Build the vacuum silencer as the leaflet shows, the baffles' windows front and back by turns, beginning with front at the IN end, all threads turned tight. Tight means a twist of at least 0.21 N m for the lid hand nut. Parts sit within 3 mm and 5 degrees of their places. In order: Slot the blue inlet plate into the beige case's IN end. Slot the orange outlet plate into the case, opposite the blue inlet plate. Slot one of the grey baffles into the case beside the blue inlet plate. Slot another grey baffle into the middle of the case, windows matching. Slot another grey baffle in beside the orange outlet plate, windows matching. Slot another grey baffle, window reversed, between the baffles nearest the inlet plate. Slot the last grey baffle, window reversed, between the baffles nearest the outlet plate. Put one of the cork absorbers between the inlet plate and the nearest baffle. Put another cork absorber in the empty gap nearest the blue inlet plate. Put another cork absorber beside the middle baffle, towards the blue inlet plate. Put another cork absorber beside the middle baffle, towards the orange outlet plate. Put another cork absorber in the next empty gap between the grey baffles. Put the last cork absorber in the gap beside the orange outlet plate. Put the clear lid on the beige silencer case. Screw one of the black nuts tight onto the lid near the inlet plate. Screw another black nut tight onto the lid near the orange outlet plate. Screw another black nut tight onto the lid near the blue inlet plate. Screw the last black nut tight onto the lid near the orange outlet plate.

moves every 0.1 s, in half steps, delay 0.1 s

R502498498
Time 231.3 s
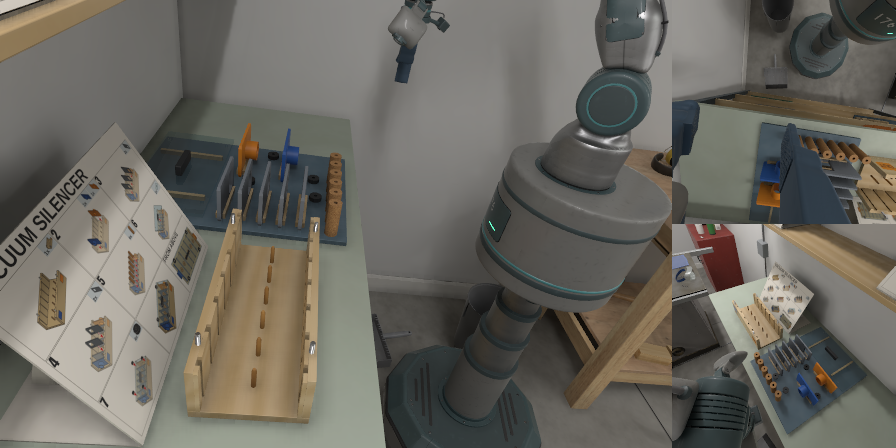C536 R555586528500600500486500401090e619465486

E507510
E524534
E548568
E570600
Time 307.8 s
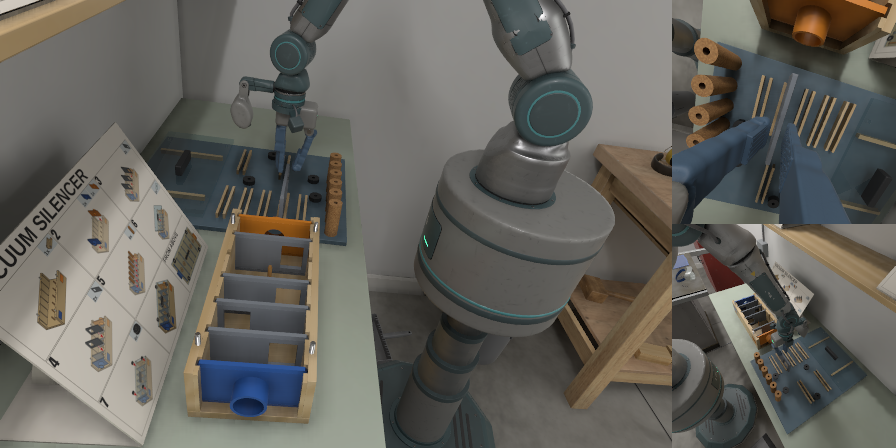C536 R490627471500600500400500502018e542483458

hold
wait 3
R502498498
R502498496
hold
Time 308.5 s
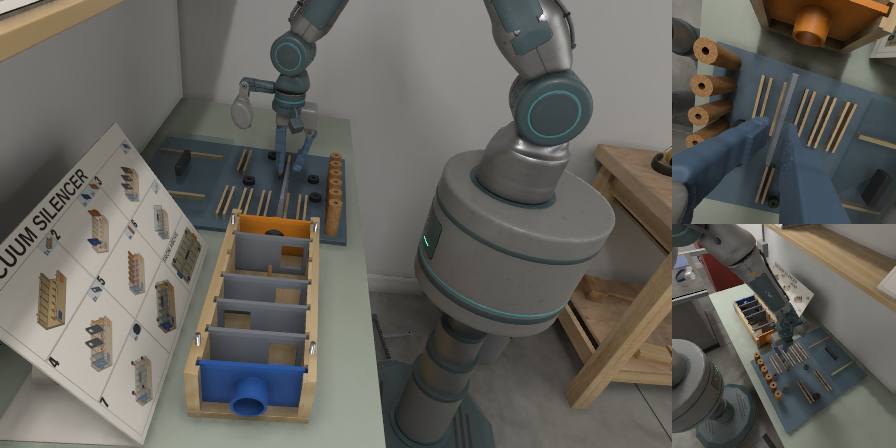C536 R490627470500600500400500502018e542483458

hold
hold
R502510500
R502524498
R502544498
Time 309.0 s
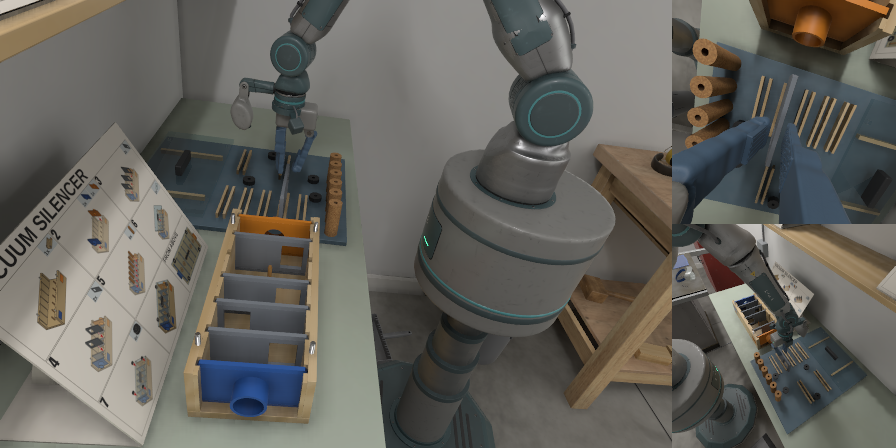C536 R490627470500600500400500502018e541483458

R502554498
R504550500
R506534500
R506514500
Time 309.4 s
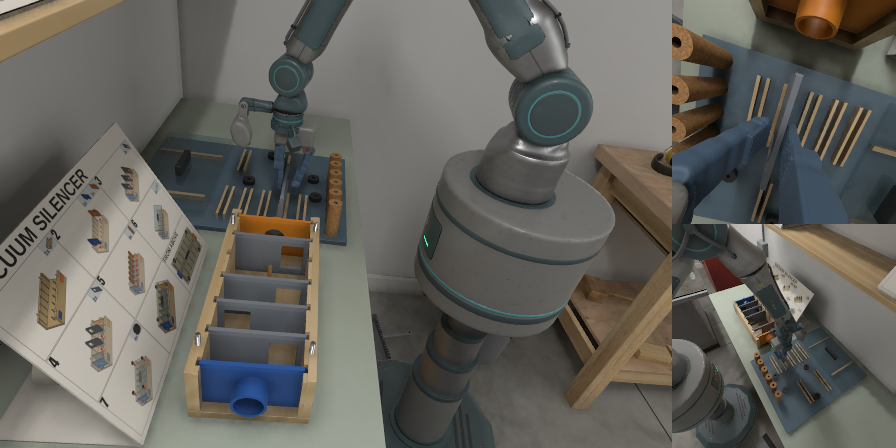C536 R490638470500600500400500502018e535490459

hold
hold
R502498498500500500482
hold
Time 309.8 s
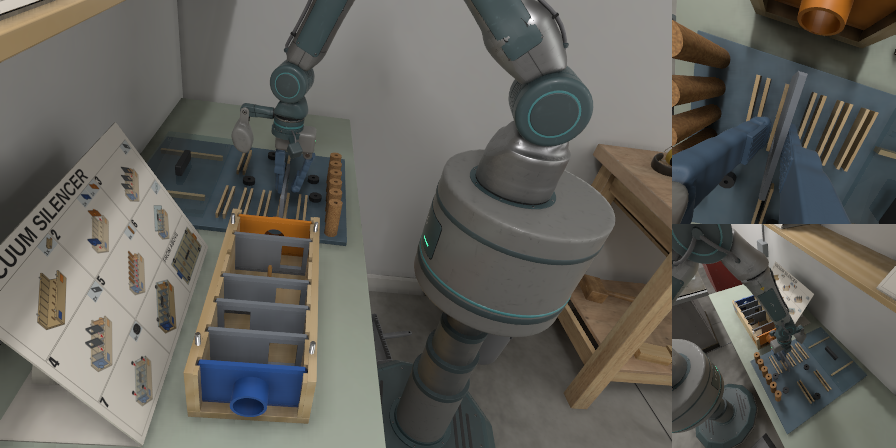C536 R490640470500600500400500502018e534491460

hold
hold
hold
hold
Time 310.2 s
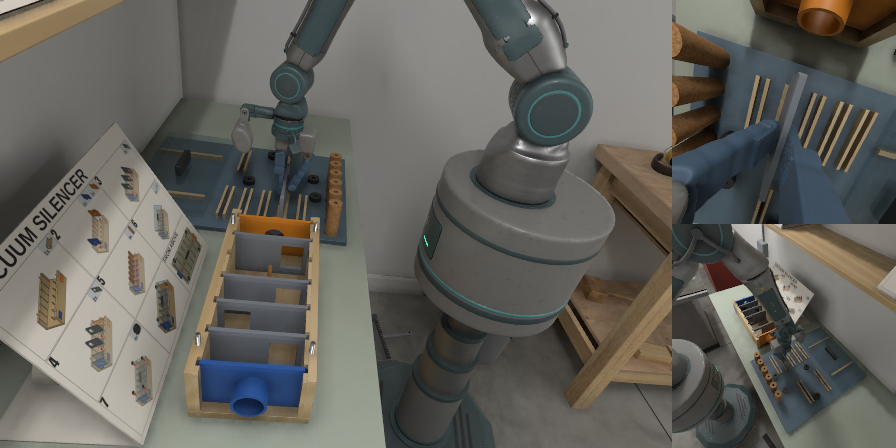C536 R490640470500600500400500502008e534491460

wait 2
R502486500
R502470500
R502442500
R502418498
R502396492500494500500
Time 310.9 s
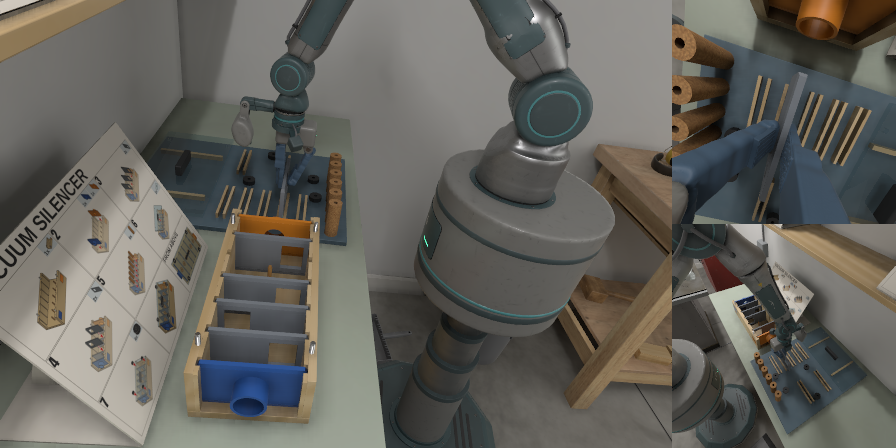C536 R490634470500600500400500502008e537487459

R504388480500488500500
R502400454500472500500
R502424428500454498500
R499456400500436498500
